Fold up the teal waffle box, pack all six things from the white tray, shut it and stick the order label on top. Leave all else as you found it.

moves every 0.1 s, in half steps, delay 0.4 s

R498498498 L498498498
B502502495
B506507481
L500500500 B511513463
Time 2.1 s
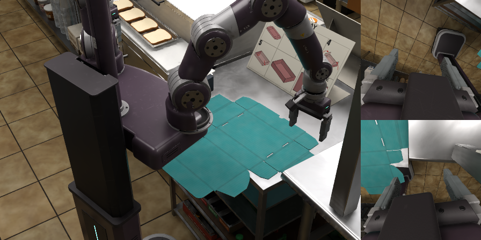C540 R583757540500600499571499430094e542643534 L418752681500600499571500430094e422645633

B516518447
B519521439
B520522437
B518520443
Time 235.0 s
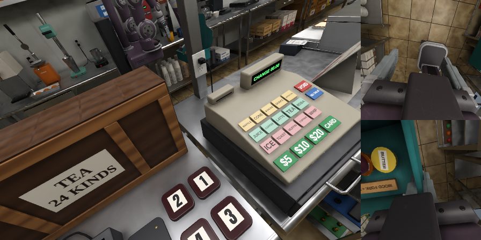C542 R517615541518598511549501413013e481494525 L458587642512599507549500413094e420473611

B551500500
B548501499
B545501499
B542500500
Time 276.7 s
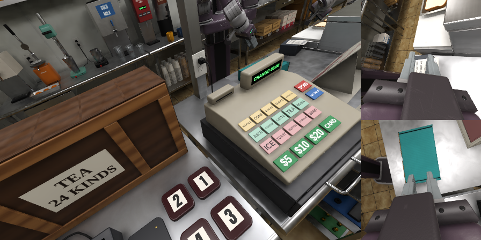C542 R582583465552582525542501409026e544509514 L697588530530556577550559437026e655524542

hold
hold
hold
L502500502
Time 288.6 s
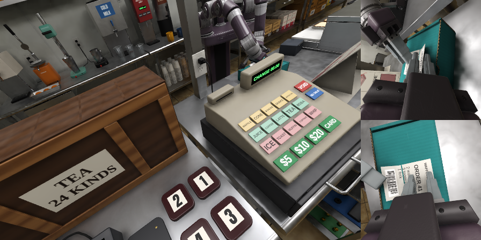C542 R605623471553582523541499409026e557539514 L598620494461537416477585548012e622532560

R482476544 L552442574509500504511
R477492553e494472511 L555436575509502506500e547426554
R478504549e494488511 L552440570509502506500e546430540
R485518531 L532464543e528456521
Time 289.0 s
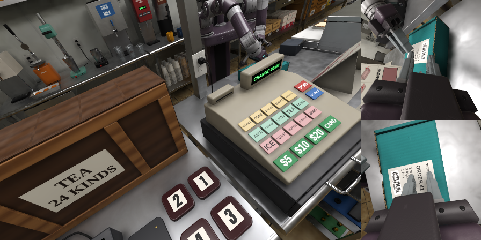C542 R604619474553582523541499409026e556533516 L605613507461539417476583550029e627522569

R494528513 L511486514502500502500e511484504
R498526502
R500518500
R498506502
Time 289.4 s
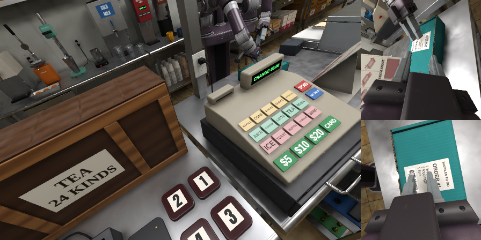C542 R600619483553582523541499409026e554528520 L615601521459543419473579555040e636509578

Re504496489
hold
R500502502
hold
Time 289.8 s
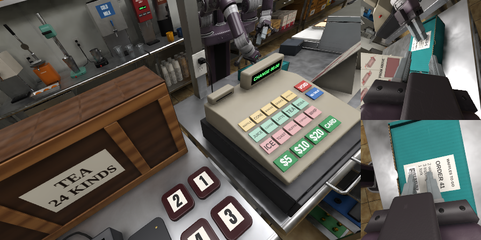C542 R600623483553582523541499409026e554530519 L615601520459543420473579556040e636508578

hold
R496472501
R491444498500500500504
R471426487
R451424478502500500505
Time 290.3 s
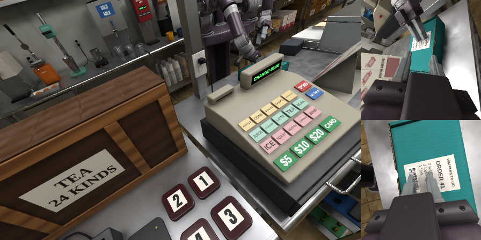C542 R600623483553582523541499409026e555530519 L615601521459543420473579556040e636508578

R435424469
R430426464500500500505
R428426462
R433430466
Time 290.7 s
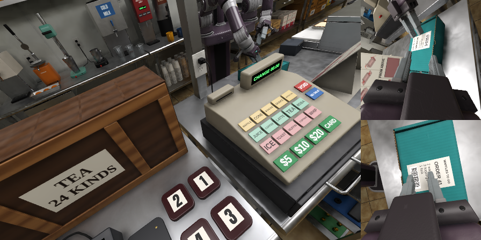C542 R597614482553582523541499409030e552524521 L615601520459543420473579556040e636508578

R456454480
R482482493
hold
hold
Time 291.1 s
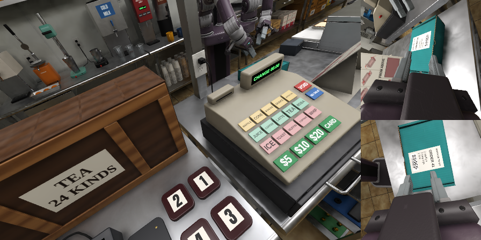C542 R581597473553582523540499409040e542518521 L615601520459543420473579556040e636508578

hold
hold
R533530516500500498503
R566564528498500498507
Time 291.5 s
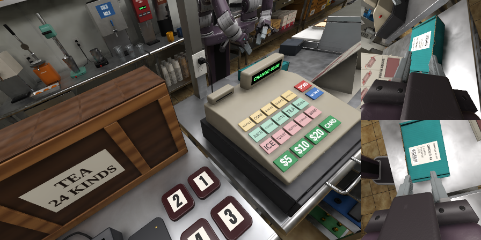C542 R577593471552582523541500409040e541518521 L615601520459543420473579556040e636508578

R581580534496500499500
R577578533496500499500
R564574529
R549566525
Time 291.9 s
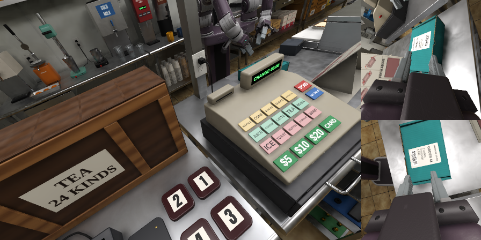C542 R584600474553582523541499409047e544520521 L615601521459543420473579556040e636508578

R533554516498502498500
R520544510
R509530506
R503518504498500500500
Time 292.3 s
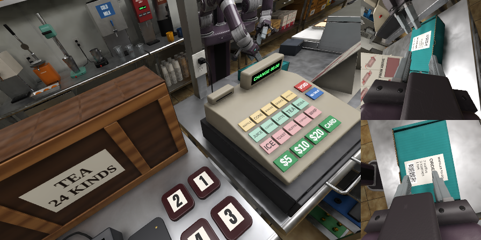C542 R598615479553582522541497409047e553526520 L615601520459543420473579556040e636508578

R500514502
R498512502
R498508502
hold
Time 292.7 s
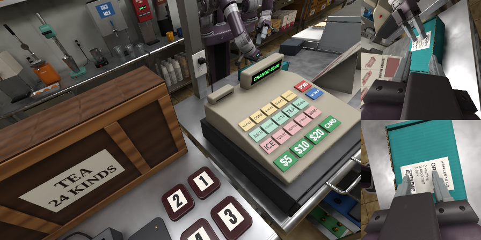C542 R601622481554581521541497409047e554529519 L615601520459543420473579556040e636508578

hold
R498478502 L498500500500500500513
R492448499500500502510 L498500500500500500527
R474422491
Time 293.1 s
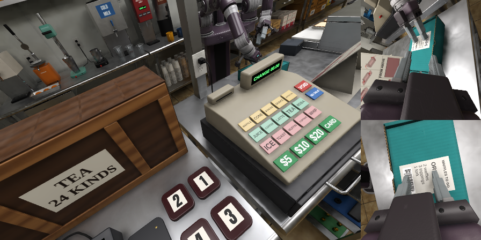C542 R601624481554582521541496409047e555531518 L615601521459543420473579556040e636508578

R454416484502500500511 L499496504500500500513
R437414477504500499500
R428416473504498501512 L500498502
R424414471
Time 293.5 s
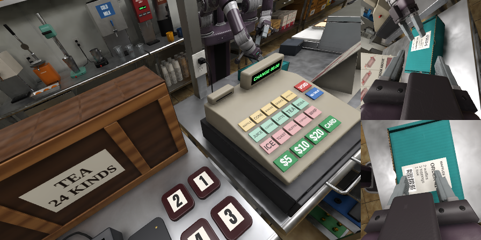C542 R598615480554582521541496409057e553525520 L615602520459543420473579556067e636509578

R430420474504498501500
R454448484
R483480495502500502500
R498496502
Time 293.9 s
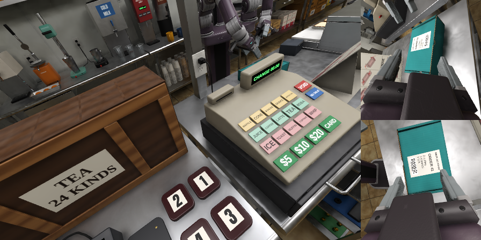C542 R586599475553582522541498409080e546519521 L615601521459543420473578556080e636508578

hold
hold
R498498502
hold
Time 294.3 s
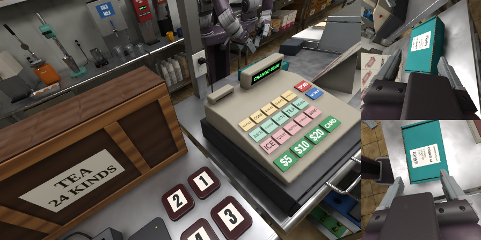C542 R579591472553582524541500409080e541517522 L615601521459543420473578556080e636508578

hold
hold
hold
hold
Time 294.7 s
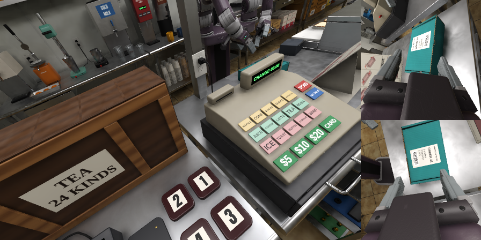C542 R578591472553582524541500409080e541517522 L615601521459543420473579556080e636508578

hold
hold
hold
hold
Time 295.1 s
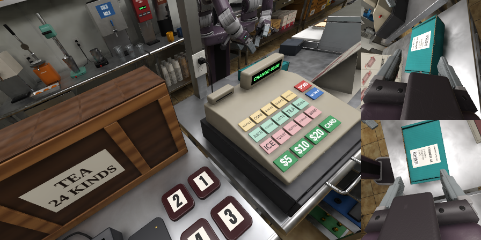C542 R578591472553582524541500409080e541517522 L615601521459543420473578556080e636508578

hold
hold
hold
hold
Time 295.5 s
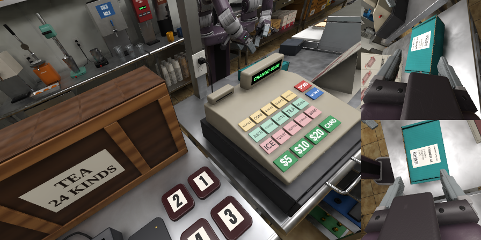C542 R578591472553582524541500409080e541517522 L615601521459543420473578556080e636508578

done
